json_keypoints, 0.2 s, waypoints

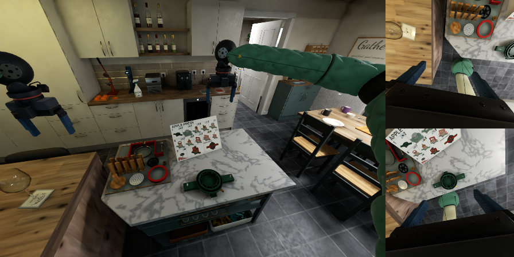R 760 -205 572, 0 0 -100, 0 -100 0, 110. L 590 457 545, 0 0 -100, 0 -100 0, 110. Base. Camera 148 -5 824, 82 -9 -56, -10 -99 0
{"right": {"points": [759.8, -205.1, 692.0, 759.7, -140.4, 571.8, 759.6, -270.4, 572.1]}, "left": {"points": [590.2, 456.9, 665.4, 590.2, 391.6, 545.6, 590.1, 521.6, 545.3]}, "base": [0.0, 0.0, 0.000]}

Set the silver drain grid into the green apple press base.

{"right": {"points": [761.0, -205.2, 691.2, 760.9, -140.3, 571.2, 760.8, -270.3, 571.3]}, "left": {"points": [592.7, 456.8, 664.1, 592.6, 391.7, 544.1, 592.5, 521.7, 544.0]}, "base": [42.6, -11.4, 0.002]}
